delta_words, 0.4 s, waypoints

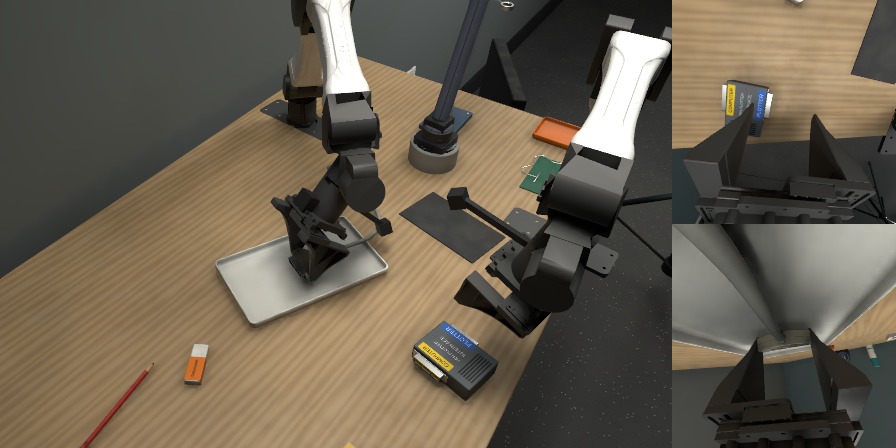R -17 706 687, -54 77 -34, 51 -2 -86, 61. L 227 617 570, -19 96 20, 72 0 69, 75. Camera 724, 3 67 74, 100 -4 0

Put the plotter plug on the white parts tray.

R up 1 near 2 tipaway 0 open 14 L right 0 tipaway 0
